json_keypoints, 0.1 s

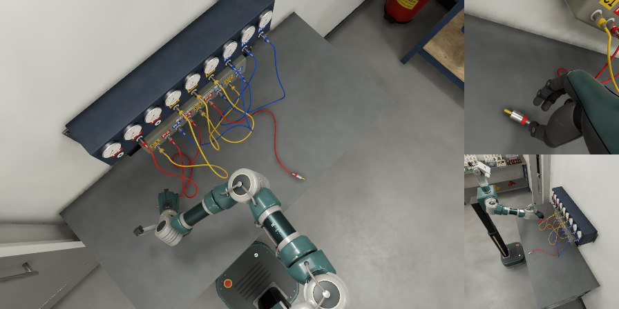R 571 5 58, 9 6 -99, 83 -56 4, 24, tips 15 27 124, 24 66 126, 6 66 125, -10 40 66, -21 39 60. Base. Camera 325 -116 1322, 16 -15 -97, -69 -72 0
{"arm": {"points": [560.4, -1.8, 177.1, 553.3, 17.7, 56.8, 589.5, -7.0, 58.7], "thumb": [15.3, 27.4, 123.9], "index": [24.1, 66.3, 125.6], "middle": [6.0, 66.1, 125.0], "ring": [-9.9, 40.1, 66.0], "little": [-21.4, 39.1, 59.9]}, "base": [0.0, 0.0, 0.000]}

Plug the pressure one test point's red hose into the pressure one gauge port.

{"arm": {"points": [560.2, -1.5, 175.3, 552.9, 18.2, 55.2, 589.4, -6.6, 57.0], "thumb": [15.4, 27.1, 124.0], "index": [24.0, 66.2, 125.6], "middle": [6.0, 66.3, 125.1], "ring": [-9.8, 40.2, 66.6], "little": [-20.9, 38.4, 59.4]}, "base": [0.1, 0.0, 0.000]}
